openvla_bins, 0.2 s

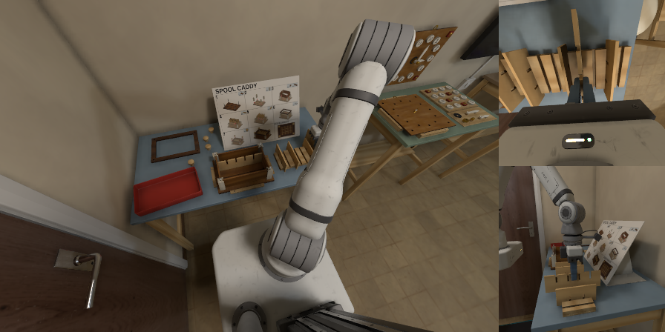R 326 -100 873, 1 57 82, 97 -21 14, 5. Base. Camera 738, 0 -56 -83

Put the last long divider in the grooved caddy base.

128 115 108 128 127 127 0 128 128 128
